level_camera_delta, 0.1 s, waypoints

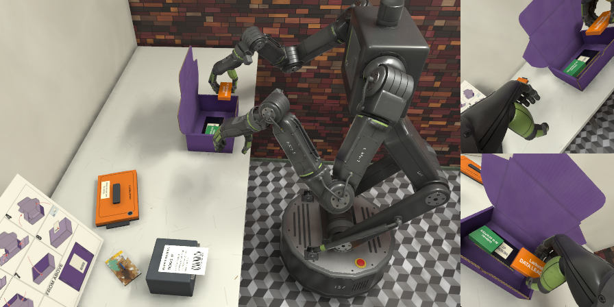R -44 779 1192, -3 100 -2, -100 -3 4, 41, tips 14 13 124, 21 69 126, 4 68 125, -12 67 122, -28 90 109. L -7 758 851, -8 100 4, 92 9 -39, 52, tips 15 -13 124, 21 -80 125, 4 -80 125, -13 -80 122, -27 -83 109. Base. Camera 1711, -2 68 73, 100 2 0

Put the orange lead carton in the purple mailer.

R481505461500506499486t499515499i500494499m501496499r500497499l500500500 L500500500500500500501t500500500i500500500m500500500r500500500l501501500 B501499500
